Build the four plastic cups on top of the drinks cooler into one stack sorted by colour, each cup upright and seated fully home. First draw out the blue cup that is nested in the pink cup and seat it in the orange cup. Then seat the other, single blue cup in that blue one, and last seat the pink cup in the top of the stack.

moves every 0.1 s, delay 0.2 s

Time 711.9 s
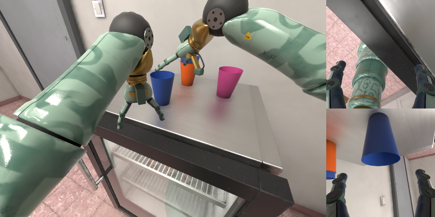C534 R510523345456567561419500442083t500451597i500549597e576515282 L492546311500600500594500535083t500550596i500451597e470522255

R496509504500500499500e496500503
R493519509
R490523514
R488522517
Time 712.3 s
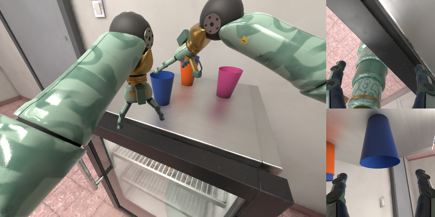C534 R509526347457567560419500442083t500451597i500549597e575515282 L492546311500600500594500535083t500550596i500451597e470522255

R488515516
R490507513
R494502507
hold
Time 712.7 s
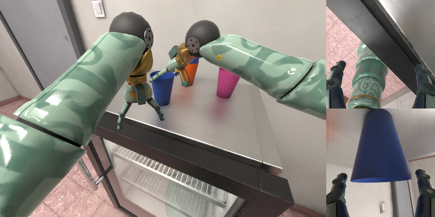C534 R505534354457567560419500442083t500451597i500549597e569517284 L492546311500600500594500535083t500550596i500451597e470522255

hold
hold
Rt500505500i500495500
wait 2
Rt500503499i500496499
Rt500503500i500496500
